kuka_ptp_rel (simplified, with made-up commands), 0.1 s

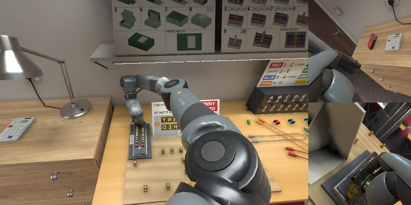R joints 61 59 -79 33 -68 107 14, 519 -444 936, -1 -1 -100, -86 52 0, 9, tips 16 29 123, 25 66 124, 6 44 65, -13 41 58. L joints 65 66 -26 116 70 -102 52, 569 207 1303, 0 0 -100, -100 0 0, 96, tips 17 13 122, 29 -106 123, 6 -107 125, -18 -107 121. Torso joints 726. Base. Head -51 38. Camera 105 -69 1494, 50 -61 -61, -78 -63 0

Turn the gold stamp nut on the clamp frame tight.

R: PTP_REL {A1 -2.98, A2 2.42, A3 2.94, A4 2.60, A5 4.16, A6 -3.92, A7 9.37}
R: GRIP(0.0)
R: SET_thumb({thumb_x 0.7, thumb_y 1.1, thumb_z 0.0})
L: PTP_REL {A1 0.02, A2 -0.03, A3 -0.04, A4 -0.05, A5 -0.03, A6 0.01, A7 -0.02}
SET_base({forward 0.0, left 0.0, turn_left -0.04})
